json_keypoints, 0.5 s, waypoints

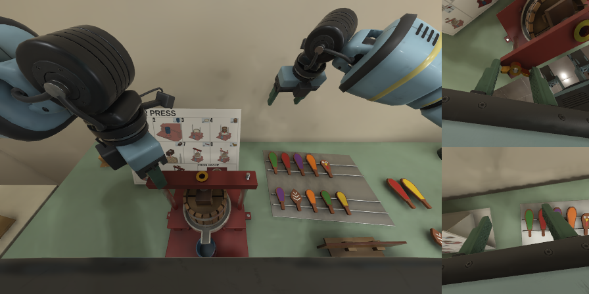R 617 -210 292, 41 3 -91, 7 -100 0, 80. L 340 142 282, 0 1 -100, -70 -71 0, 47. Base. Head 0 48. Camera 173 0 552, 67 0 -74, 0 -100 0
{"right": {"points": [567.4, -214.0, 400.9, 613.4, -160.6, 291.7, 620.4, -260.4, 291.7]}, "left": {"points": [339.7, 141.6, 401.7, 316.4, 118.4, 281.6, 363.3, 166.1, 281.9]}, "base": [0.0, 0.0, 0.000], "head": [-0.001, 0.836]}

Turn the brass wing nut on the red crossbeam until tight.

{"right": {"points": [567.3, -213.9, 400.9, 613.3, -160.5, 291.7, 620.3, -260.3, 291.7]}, "left": {"points": [353.0, 182.4, 406.4, 329.7, 159.3, 286.3, 376.9, 206.7, 286.6]}}
